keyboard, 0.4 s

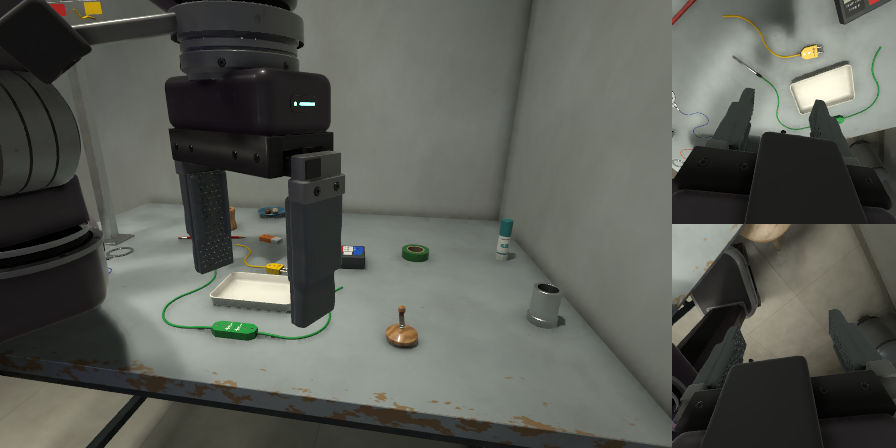R -53 106 214, 0 100 0, 77 0 -64, 94. L -182 104 695, 1 100 1, 75 -1 -66, 63. Base. Camera 330, 0 31 95, 100 0 0

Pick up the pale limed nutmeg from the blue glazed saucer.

L> d37 f6 w80 i3 e5 l6 x31
